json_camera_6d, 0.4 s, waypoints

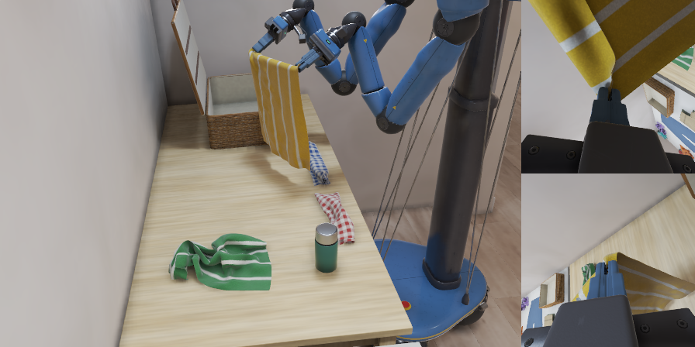R -11 -428 1661, -72 69 -9, -1 12 99, 3. L 120 -325 1465, -76 63 -16, 65 76 -8, 3. Base. Camera 926, -6 -85 -52
{"right": {"position": [-0.011, -0.428, 1.661], "rotation": [-0.698, -0.712, 0.076, -0.014, 0.120, 0.993], "gripper": 0.003}, "left": {"position": [0.120, -0.325, 1.465], "rotation": [-0.075, 0.165, 0.983, 0.645, 0.760, -0.078], "gripper": 0.003}, "base": [0.000, 0.000, 0.000]}

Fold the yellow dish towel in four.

{"right": {"position": [-0.012, -0.427, 1.661], "rotation": [-0.698, -0.712, 0.076, -0.014, 0.120, 0.993], "gripper": 0.004}, "left": {"position": [0.119, -0.325, 1.465], "rotation": [-0.075, 0.165, 0.983, 0.645, 0.760, -0.078], "gripper": 0.006}, "base": [0.000, 0.000, 0.000]}
